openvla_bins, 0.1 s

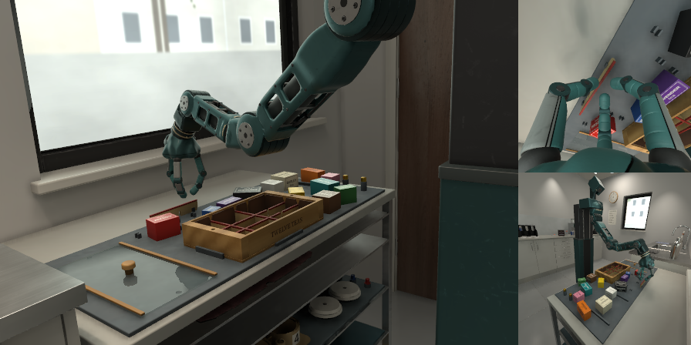R -197 49 1212, 6 97 23, 78 10 -62, 22, tips 0 -19 153, 16 9 152, -16 9 152. Base. Camera 381, -6 -97 -22

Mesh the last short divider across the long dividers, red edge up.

128 130 129 128 130 128 37 128 128 128 128 128 128 128 128 128 128 128 128
